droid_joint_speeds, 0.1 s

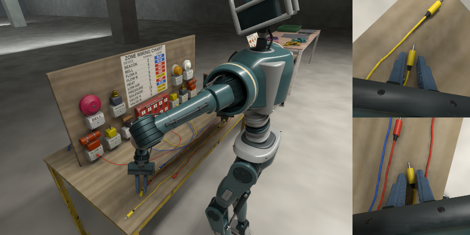R joints 64 47 -126 126 -151 91 -16, 264 -283 22, 21 -45 -87, -90 -43 1, 20. L joints 66 68 -111 98 -118 78 -14, 297 468 22, -27 42 -87, 84 54 0, 20. Torso joints 489. Base. Camera -206 844 744, 53 -68 -51, -80 -60 -3

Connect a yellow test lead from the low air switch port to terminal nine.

[-0.03, -0.03, 0.00, -0.08, -0.01, -0.05, 0.00, 0.82, -0.04, -0.04, -0.01, -0.04, -0.01, -0.04, 0.03, 0.82, 0.000, 0.000, 0.000, 0.00]
